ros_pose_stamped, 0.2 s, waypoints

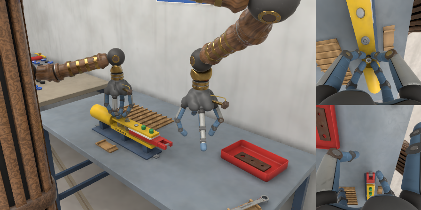R 488 -316 201, 0 0 -100, -71 70 0, 79, tips 0 -50 179, 144 0 160, 0 49 179, -144 0 160. L 473 153 135, 0 -1 -100, -81 -59 0, 27, tips 0 23 179, 23 0 179, -1 -24 179, -24 0 179. Base. Camera -339 -927 735, 65 65 -38, 71 -71 0
right_pose: {position: {x: 0.4882, y: -0.3156, z: 0.2012}, orientation: {x: -0.385, y: 0.923, z: 0.001, w: 0.002}}
right_gripper: {position: 0.0794}
right_thumb: {thumb_x: 0.0000, thumb_y: -0.0497, thumb_z: 0.1788}
right_index: {index_x: 0.1437, index_y: 0.0002, index_z: 0.1596}
right_middle: {middle_x: 0.0000, middle_y: 0.0493, middle_z: 0.1786}
right_ring: {ring_x: -0.1437, ring_y: 0.0003, ring_z: 0.1597}
left_pose: {position: {x: 0.4728, y: 0.1530, z: 0.1353}, orientation: {x: 0.891, y: -0.453, z: 0.000, w: 0.003}}
left_gripper: {position: 0.0272}
left_thumb: {thumb_x: 0.0000, thumb_y: 0.0232, thumb_z: 0.1785}
left_index: {index_x: 0.0234, index_y: -0.0004, index_z: 0.1789}
left_middle: {middle_x: -0.0005, middle_y: -0.0235, middle_z: 0.1788}
left_ring: {ring_x: -0.0237, ring_y: 0.0002, ring_z: 0.1790}
base: {forward: 0.0000, left: 0.0000, turn_left: 0.000}

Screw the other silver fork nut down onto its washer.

right_pose: {position: {x: 0.4882, y: -0.3158, z: 0.2011}, orientation: {x: -0.385, y: 0.923, z: 0.001, w: 0.002}}
right_gripper: {position: 0.0797}
right_thumb: {thumb_x: 0.0000, thumb_y: -0.0496, thumb_z: 0.1788}
right_index: {index_x: 0.1470, index_y: 0.0002, index_z: 0.1565}
right_middle: {middle_x: 0.0000, middle_y: 0.0502, middle_z: 0.1791}
right_ring: {ring_x: -0.1463, ring_y: 0.0003, ring_z: 0.1572}
left_pose: {position: {x: 0.4720, y: 0.1525, z: 0.1351}, orientation: {x: 0.972, y: -0.237, z: -0.001, w: -0.002}}
left_gripper: {position: 0.0267}
left_thumb: {thumb_x: 0.0000, thumb_y: 0.0226, thumb_z: 0.1784}
left_index: {index_x: 0.0239, index_y: -0.0002, index_z: 0.1790}
left_middle: {middle_x: -0.0010, middle_y: -0.0243, middle_z: 0.1788}
left_ring: {ring_x: -0.0239, ring_y: 0.0003, ring_z: 0.1791}
base: {forward: 0.0001, left: 0.0000, turn_left: 0.000}
